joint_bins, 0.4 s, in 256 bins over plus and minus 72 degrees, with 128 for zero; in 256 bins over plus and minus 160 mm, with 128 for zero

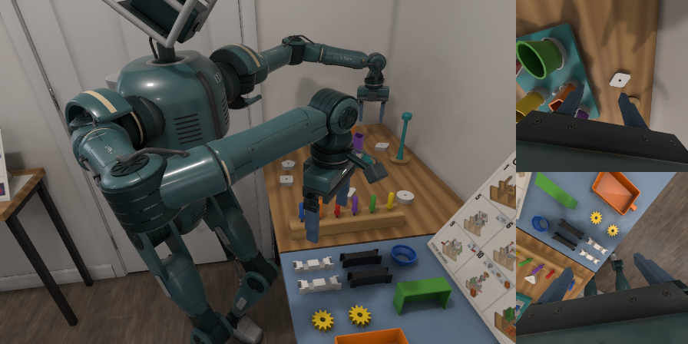R joints 96 23 -85 88 -85 97 -114, 483 -68 251, 0 0 -100, 0 -100 0, 110. L joints 77 95 -90 67 -79 78 -104, 299 684 121, 5 -7 -100, 96 28 2, 63. Torso joints 410. Base. Camera 686 -516 660, -53 66 -53, 80 59 -7

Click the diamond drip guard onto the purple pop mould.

128 128 128 128 128 128 128 255 119 106 123 108 128 117 107 145 128 128 128 128
